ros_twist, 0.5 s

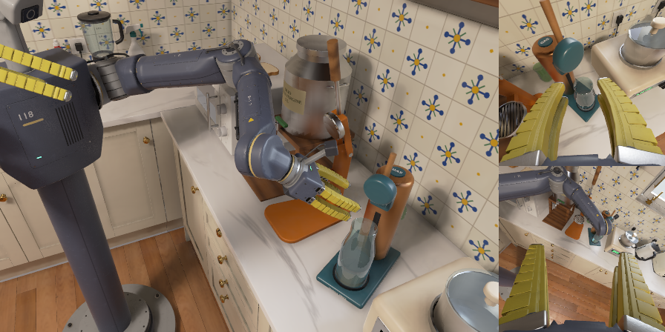R 495 -104 605, 25 80 -55, 96 -15 22, 110. L 841 283 298, 60 59 -55, 70 -71 0, 54. Camera 1059 -328 849, -51 62 -60, 77 64 2

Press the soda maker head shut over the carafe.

right_twist: {linear: {x: 0.000, y: 0.000, z: 0.000}, angular: {x: 0.00, y: 0.00, z: 0.00}}
right_gripper: {position: 0.110}
left_twist: {linear: {x: 0.051, y: 0.075, z: 0.205}, angular: {x: -0.03, y: 0.03, z: 0.10}}
left_gripper: {position: 0.001}
